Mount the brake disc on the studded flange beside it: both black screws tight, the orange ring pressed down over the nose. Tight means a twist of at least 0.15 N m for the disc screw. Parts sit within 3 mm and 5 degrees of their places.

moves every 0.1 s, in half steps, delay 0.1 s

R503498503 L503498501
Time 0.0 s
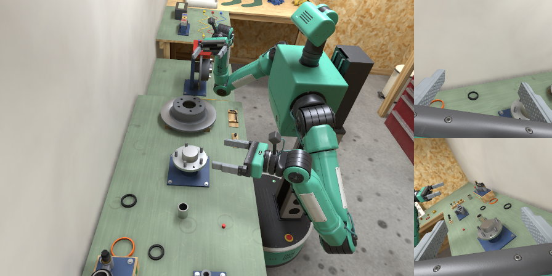C542 R507646541464513408412529539110e539727619 L516650404407516532534513593110e623715379

R503494503 L503494501
R503484501e500486500 L503482503e499484498
R503468501e504472499 L503466503e500468500
R503454503e502458499 L503454503e500456500
R503446503e494450500 L503446503e496448495
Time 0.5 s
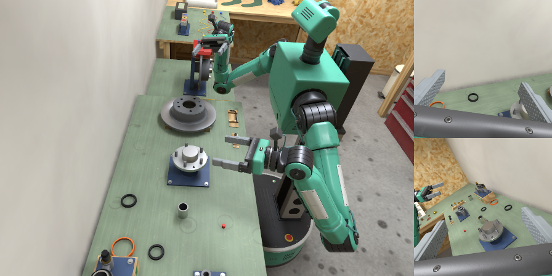C542 R507640541464513408412529539110e538721619 L517644404407516532534513593110e623709379

R501448502e494450500 L501446504e496448493
R501452502e496454499 L501450502e496452495
R503456503e500458500 L503454501e499456498
R503458503e502460499 L503456501e500458500
R503458503e502460499 L503458503e500458500
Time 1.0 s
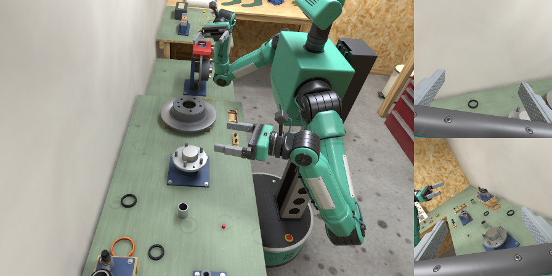C542 R507628541464513408412529539110e537708619 L516632404407516532535513593110e622697378

R503456501e502460499 L503456503e500458500
R503456501e502458499 L503456503e500458500
R503458503e504460499 L503456501e501458502
R503466503e512468498 L503466503e504464505
R503480503e512482498 L503480503e504478507
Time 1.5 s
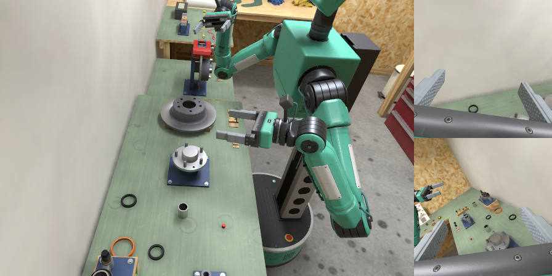C542 R507617541464513408412529539110e538698619 L516621404407516532535513593110e623686379

Re506494500
hold
hold
hold
hold
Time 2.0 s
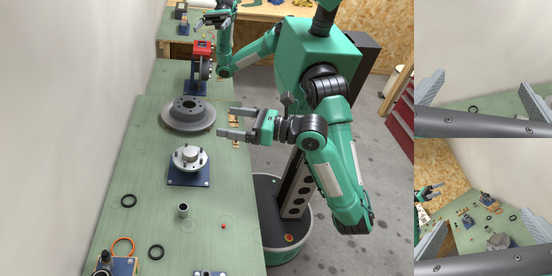C542 R507617541464513408412529539110e539697619 L516621404407516532535512593110e623685379

Re504494518
Re511482551
Re515470575
Re519462580
Re520458578
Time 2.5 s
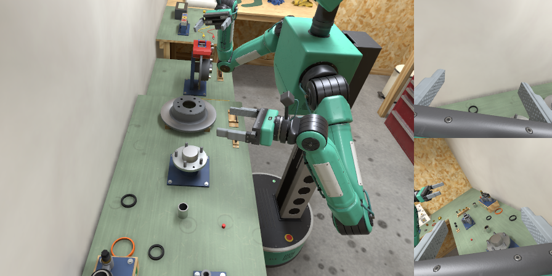C542 R507616541464513408412529539110e541691632 L517620404407516532535513593110e623685379

R503498501e520456573
Re522452571
Re522448566
Re517458551
R503498503
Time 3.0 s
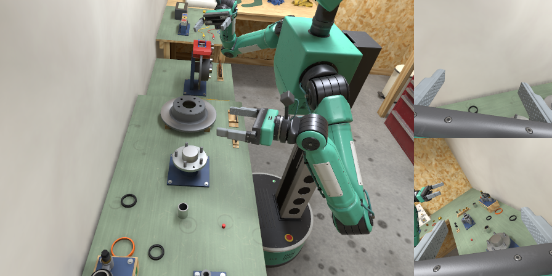C542 R507617541464513408412529539110e547679650 L517620404407516532535513593110e623685379

hold
hold
hold
hold
B498502502
B489508510
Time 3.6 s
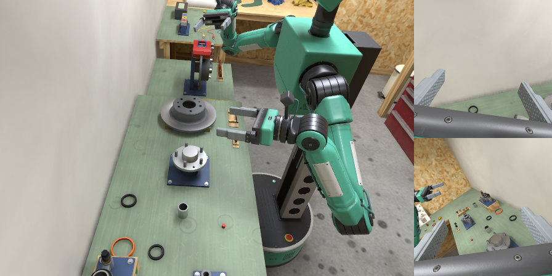C542 R507616541464513408412529539110e547678650 L517620404407516532534513593110e623685379

B475517521
B465523529
B463525531
B469521526
B482512515
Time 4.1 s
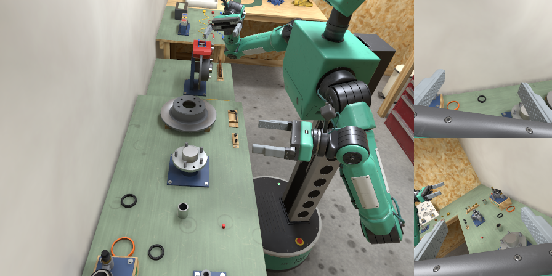C542 R523616521472513405409528531110e552678633 L544620386404515524526513596110e653686370

hold
hold
hold
hold
hold
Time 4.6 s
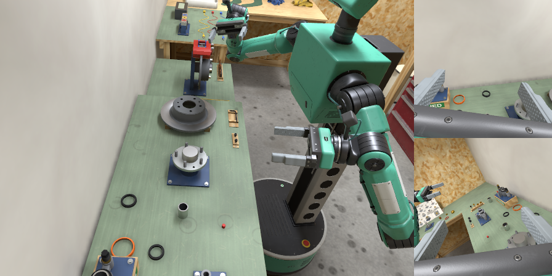C542 R522617520473513404409530529110e552678632 L545620385404516523525513596110e655685369

hold
hold
hold
hold
hold
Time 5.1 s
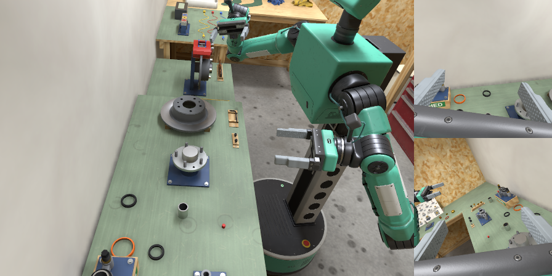C542 R524617519473513405409529529110e552678632 L547620384404516523525513596110e655685369

R500506506501498497460 L494506508503502497460
R492514515502498493460 L483514518506502494460
R482526527504496488460 L467526532513504487460
R474538536508494485461 L453536543518504483463
R467552545510494480500 L439548557522506478500
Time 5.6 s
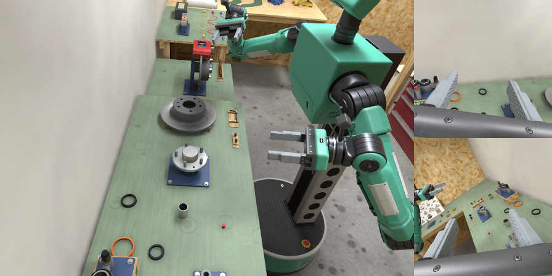C542 R521621523477517404410534528058e557679636 L541625388406521526528504596056e654681366

R461562553513492475500 L428556567525506473500
R457568559514492472500 L422562577528506470500
R457568561516492471500 L426564582526504470500
R465556552513494477500 L446552571521504474500
R474542541511496482500 L465540558514502480500
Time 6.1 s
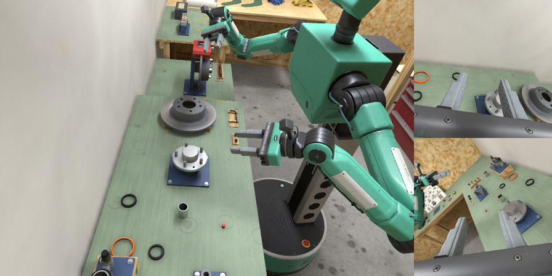C542 R510638537489533406419551527048e564678642 L522641407415536537530475592048e645660354

R479536532509498484500 L476532553511502484500
R480534530510498486500 L479530551512500485500e468394473
R484530527509498489500 L484524541511500488500e464440487
R484524522508498491500 L491520535507500489500e458516501
R486520520506500492500 L493518534506500492500
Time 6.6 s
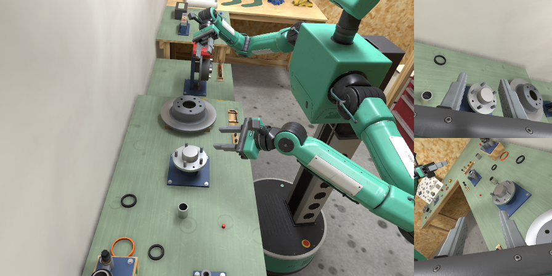C542 R504647545496541409425559530048e565677644 L516649419421544542526461588048e636645349

R487520519506500492500 L493520536506500492500
R488522521506498492500 L493520536506500492500
R487522523507498489500 L492520539508500491500
R476538536511500484500 L487534561509500484500
R464556550516498478500 L481550593513500477500
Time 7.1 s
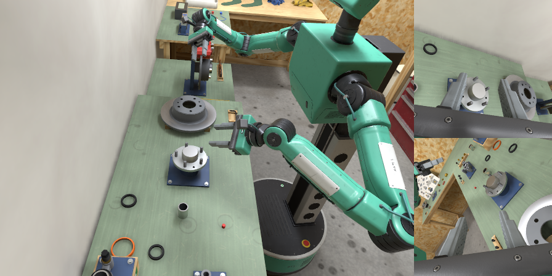C542 R499654550502547411430564532048e564675644 L513655430424548545522454586048e623662354

R455568562519498475500 L475558614516498473500
R452570565521498474500 L476562618518498471500
R455570566523500473500 L487562618517498469500
R456570563523500473500 L496560620516496467500
R456568563523500475500 L504560619516496465500
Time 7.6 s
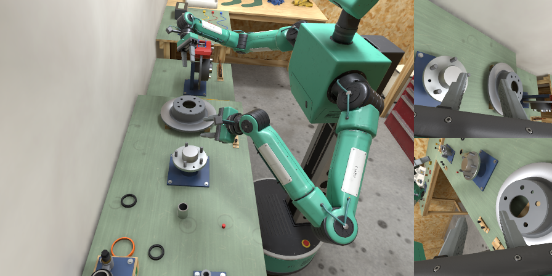C542 R487672566516560421446572544048e558671642 L507671460438559552507438578048e595684373

R456568563524500477500 L510560617516494465500
R458568558525502479500 L519560618515494463500e440538577
R464568550523502480500e460482475 L524558614513494464500e447532575
R472566537520502485500e465482478 L525560606511494465500
R479564526517502488500 L522564598511494469500
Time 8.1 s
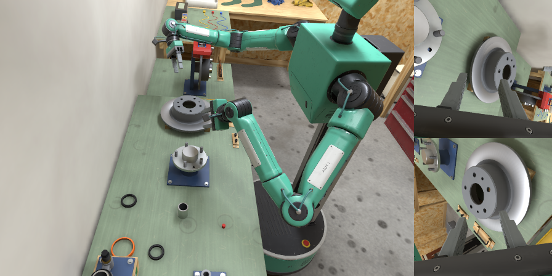C542 R475691582529570435461571559048e549667637 L510687492457569558481430569048e580696395

R491562511512502492500 L515566583506496475500
R501560496507500496500 L507568565504496482500
R508558485 L501570548502498489500
R510554480 L496570533503498495500
R511548482 L493560523
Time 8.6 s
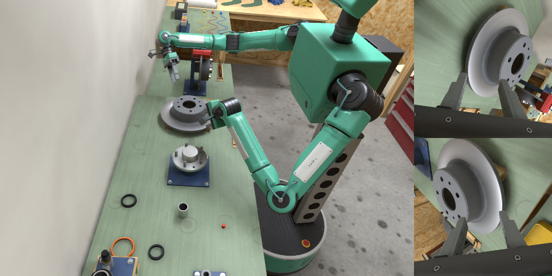C542 R474708583533573440465569564048e548671633 L512706511468573560466432565048e580705409

R509538484 L494550515500500500500
R507526489 L495534510
R506518492 L497526505
R504508494 L499512503
hold
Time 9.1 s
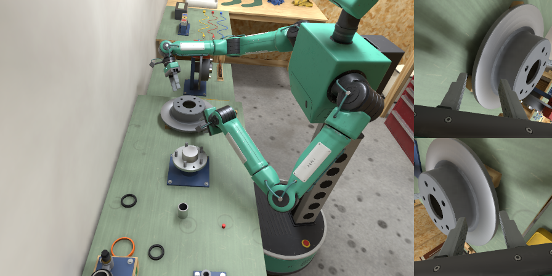C542 R475717580533573440465569564048e549674632 L510717515468573560465432565048e582707412

hold
hold
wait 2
R504494499 L505498496
L505496496
hold
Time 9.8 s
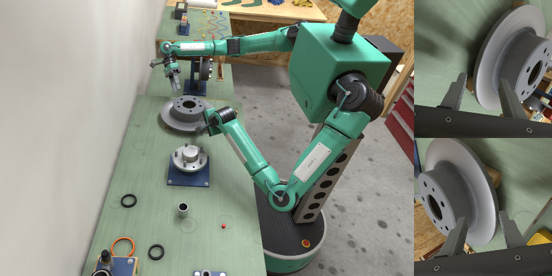C542 R476716580533573440465568564048e549674632 L511717514468573560465432565048e583707411

R503496497
hold
hold
Le485486486
L502498499e470466468
Le461450458
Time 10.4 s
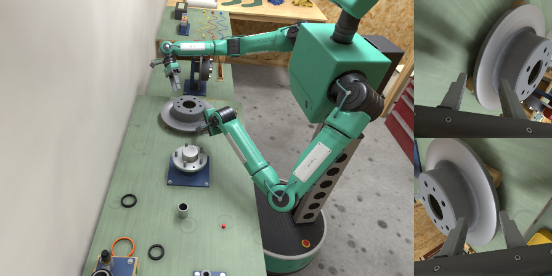C542 R476716579533573440465568564048e549674632 L511717515468573560465432565048e580704408

L501496497e459444459
L502496499e459444461
L502496499e465452472
Le482472485
hold
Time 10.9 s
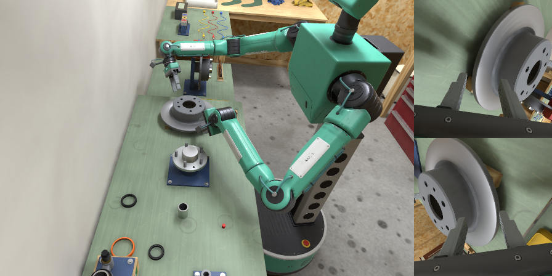C542 R476716579533573440465569564048e549674632 L511717514468573560465432565048e571692400

hold
hold
R505506496 L501504504
R506516494 L500514513
R509528489 L499524522
R513534487 L498528526
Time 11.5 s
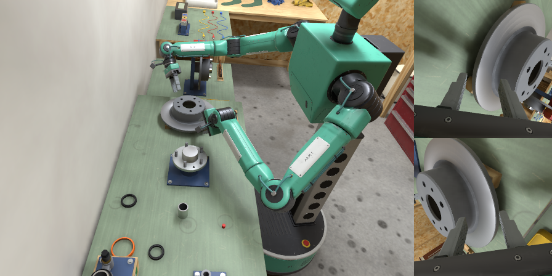C542 R476719579532573440465568564048e550675632 L510719516468573560465432565048e571694402

R512534485 L498528524
R511526484 L497526522
R511522482 L495522516
R511518484 L494518515
R508512487 L497512509
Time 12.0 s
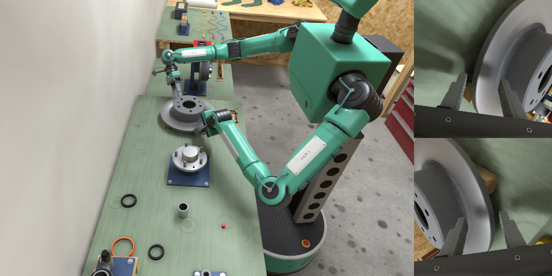C542 R479727575533573440465569564048e551678631 L509726523468573560465432565048e571697408

R508506491 L498510507
R504502494
R503500497
hold
R502498499500500500460 L501498497500500500460
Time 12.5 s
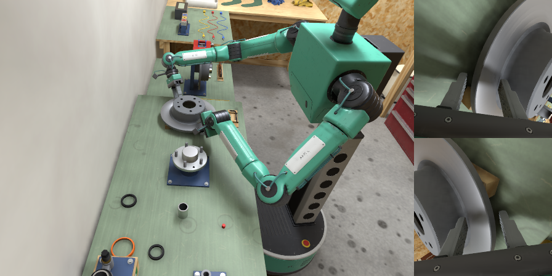C542 R480729573533573440465569564048e552679631 L508728524468573560465432565048e571697409

R502496499500500500460 L501498497500500500460
R502496499500500500461 L502498499500500500461
R503496497
R505496496503502503500 L500496500
R515488493505508503500 L491490503497508499500e475480502
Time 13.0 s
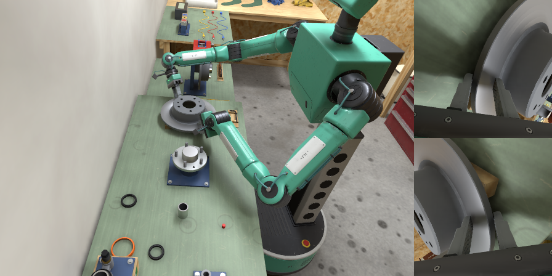C542 R479729574533572438466570563032e552679630 L508728524468572561466431564031e571698409

R527482491505518503500 L480484504497518499500
R535482492503528501500 L467482503496528501500
R541482490501532502500 L463482502497534503500
R545482489500534500500 L461482503499536504500
R545482485500532500500 L459480503501536504500
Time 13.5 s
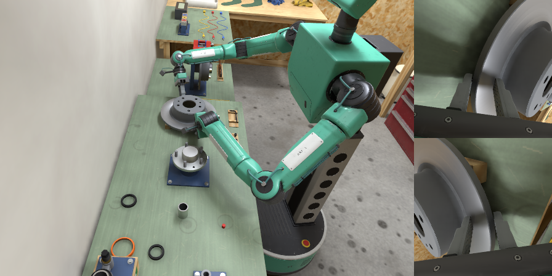C542 R486729577515573434484568572032e566679643 L502728522485573566482432571032e564690407

R547482482498534501500 L458480508499536504500
R547482482499534503500 L458480514499536504500
R545482478501532502500 L462480519499536504500
R545482476500532500500 L465480520501536504500
R544486475498534501500 L465482522501538504500
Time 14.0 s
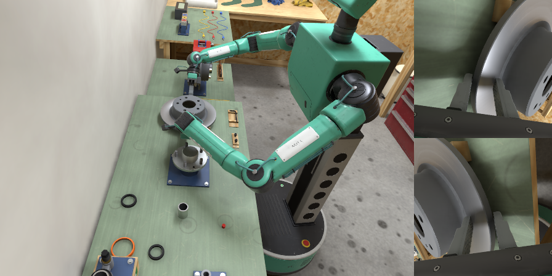C542 R496729577492574433509568573031e583672656 L491728520508573568506432573031e554684417

R543488477499532503500 L467484522501536504500
R540492480498526501500 L474490522501530504500
R535496484500518500517 L479494518499522504517
R525498485500510500500 L487494513499512504500
hold
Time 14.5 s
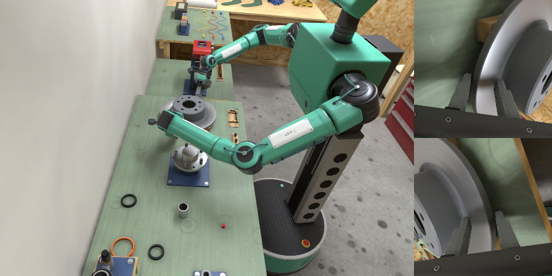C542 R504729575476572435525569568048e591665661 L484727522524572565524431568048e547678431

hold
R500498500502496499500
R494496502500490500500 L509498495500492500500
R485496507498484501500 L518496492502482499500
R475494508496474501500 L529496486504472499500
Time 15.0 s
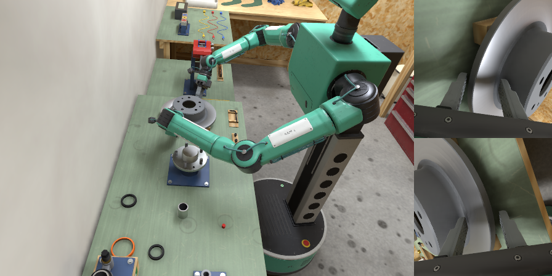C542 R502729576481572434520569569048e590667660 L486728522519573566520431570048e549680427

R469494508496466501500 L535496486504466499500
R465494508494464502500 L538496487506464500500
R463496504494464500500 L540496493506464500500
R464496499494464500500 L541498497506464500500
R465496497494462500500 L540498501506462500500
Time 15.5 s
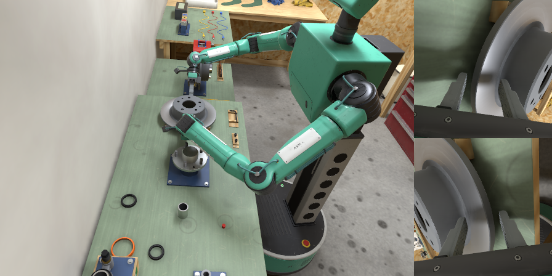C542 R492728577503568427497573568048e577677650 L495727520497569572497428569048e560687410

R465498495496462499500 L539498502506462500500
R463498491496464499500 L540500506507464502500
R465498489496464499500 L541500507505464503500
R468498486496464499493 L537498511505464503493
R474496486497470499500 L531498511505468503500
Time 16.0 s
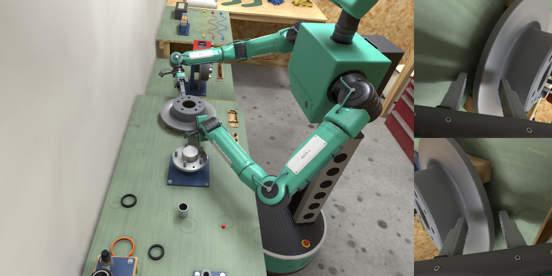C542 R482728575529564429476577559044e557681634 L505727522471565571476424560041e571695404

R481496487497478499500 L524500509504476501500
R492496494499488498500 L512498504503488501500
R499498498500496500500
R502498499 L501498497
hold
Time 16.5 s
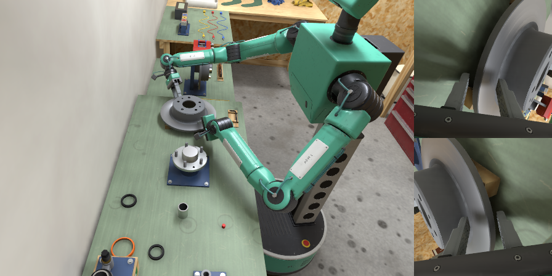C542 R479728574537563431470578555041e550680628 L508727523463563569470422556041e576700405

hold
hold
R501498497 L503498501500498500500
R501500497500498500500 L504500505
R503500495 L504500507500498500500
R503500495500498500500 L504500505500498500500
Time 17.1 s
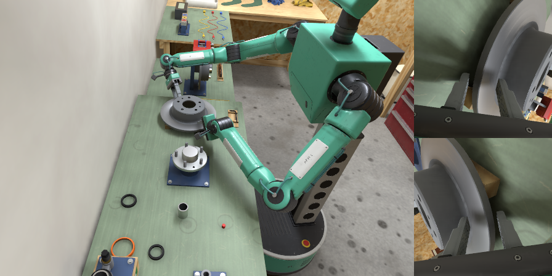C542 R479728574537563432470578555041e550680627 L508727524463563568470422555041e577701406

hold
hold
L502498499
R504496499500500500460 L502498499500500500460
hold
hold
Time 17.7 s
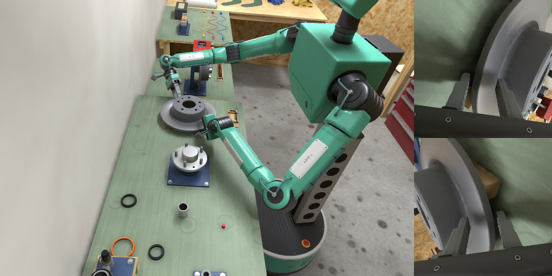C542 R479729574538563432470578555028e549680627 L509728525462563568469422555028e577701407

R503494497
R506492492 L499494503
R509490484 L495492510
R511482482 L492484515
R512472479 L492474515e472486516
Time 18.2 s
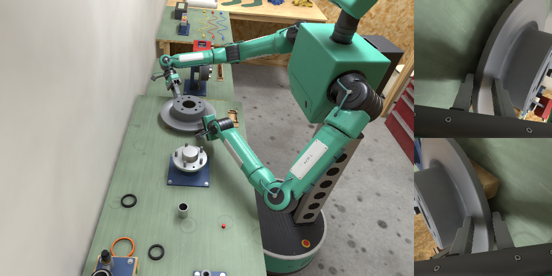C542 R479729574538561431471579554028e550680628 L509728525462562569469422554027e577702407

R510462480503498503500 L492464515e469484515
R509450478 L494452515e473484513
R509450478 L499446515e475486515
L501452516e477488514
L501464516
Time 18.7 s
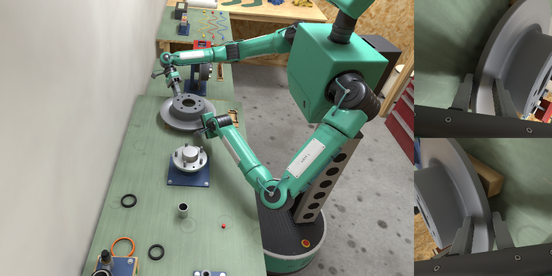C542 R479725574538563433471577556028e551679630 L508725525463565567467424555029e575700406

hold
hold
R509466476 L498458513
R510454473497500503500 L498446511
R511438471497502503500 L496428506502506506500
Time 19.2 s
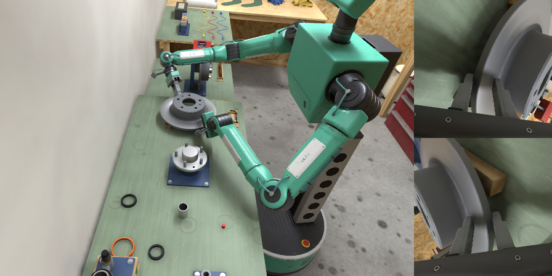C542 R479724574538563433471577556028e551678631 L508724524463565567467424556029e575699406

R514426468497504503500 L496416501504508505500
R516414459497506503500 L493404492504510507500
R519408451497508503500e502494506 L492398482504512507500e461446477
R524408439497512503500 L489398468504518507500
R528414427497516503500 L486402452504522507500
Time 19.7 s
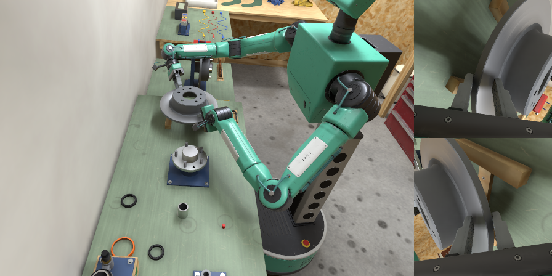C542 R481709569533563430475577558028e554676636 L507709518468565569470424558029e570689398

R534426413497520503500 L485414437504526507500
R540434404499522503500 L482426428504528507500
R545446394498526501500 L479438420504532507500
R545454388496530501500 L478446415504534507500
R546464385497530503500 L479456414504534505500
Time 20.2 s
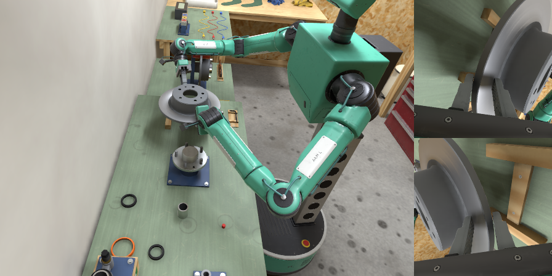C542 R488698550516564425488577563029e560678640 L501698495485565575484424563028e573676383

R547468383497530503500 L479462418504534505500
R547472383496530501500 L480468422504534507500
R546476379496530501500e482532460 L480470422504536507500
R543478378497530503500e476540447 L483474425506536504500
R541480378497530503500 L483478430506534504500
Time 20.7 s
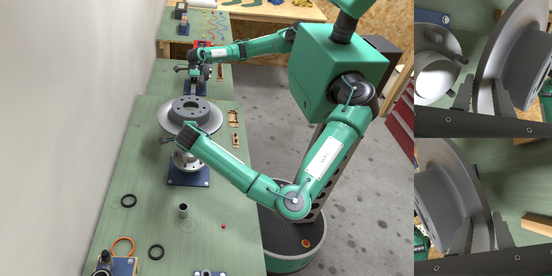C542 R498698525494564424506577564030e561684635 L494697468507564576503424564027e572671379

R542484380495530504500 L485482436506534506500
R541486383494528502500 L487484441504534507500
R536488389494526502500 L490488451504532505500
R530488395494524502500 L492490458506530504500
R526488407494522502500 L496490470506526504500
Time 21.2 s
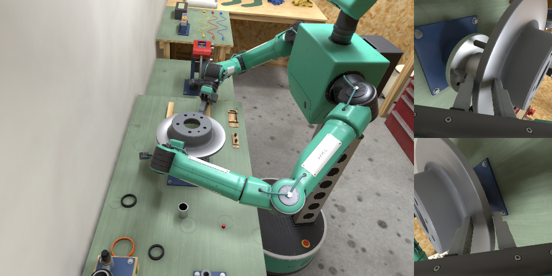C542 R508701499473565429523576561031e559698617 L488700445527564572519423561027e565666383

R520484422495518504500 L499486484506522504500
R515478438495512504500 L502482499506518504500
R510476454495506504500 L506480511506514504500
R502472470 L510476522
hold
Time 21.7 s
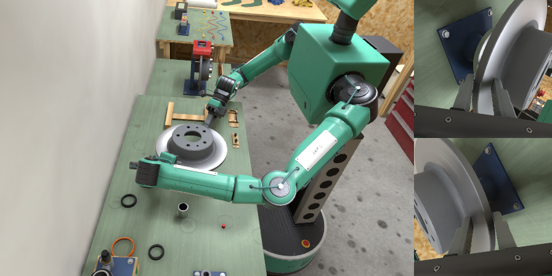C542 R512704486465565433530576558031e560705604 L486702435535564568527423558026e561664386

R497470484492500503500
L511476532505506503500
hold
hold
R494474483496500506500 L510482530508506504500
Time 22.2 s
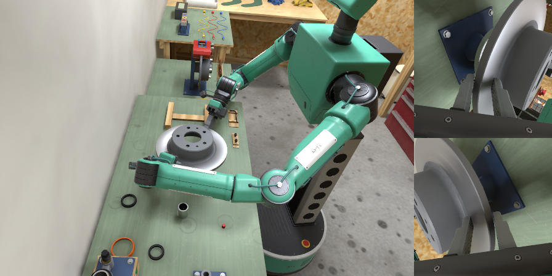C542 R513704486465565433531576557031e560705604 L486703435536564568527423558026e561664387

R494480481497502505500 L506490530509508503500
R494490481499504503500 L504504530509510501500
R494500481 L504512530509510501500
R492510484497502503500e495502485 L506520532
R495514485 L511520532507506502500
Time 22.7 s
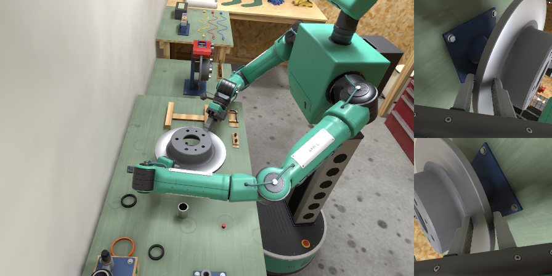C542 R512709485464567435533574558031e561707603 L484709434538562569528422556026e558666391

R495512485 L513516532
R495508485 L513512532
R495498485 L513504532
R495492485 L513498532
R494488483 L510492530
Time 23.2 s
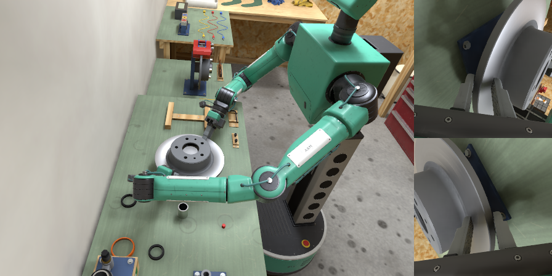C542 R512719485464567435533574559031e565709605 L484719435538562569528421555026e557669394

R492484484 L510490530
R492482484 L510488530
R495480485 L513486532
R494484483 L513490532
R494488483 L512494530
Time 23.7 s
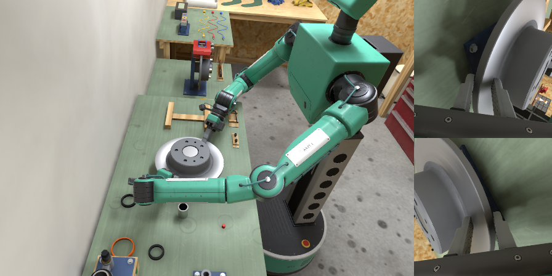C542 R512723485464567435533574559031e567710605 L484723435538562569528421555026e557670396

R494490483 L512496530
R494490483 L512496530
R494488483 L512494530
R494488483e484498484 L510494530
R494488483 L511494532
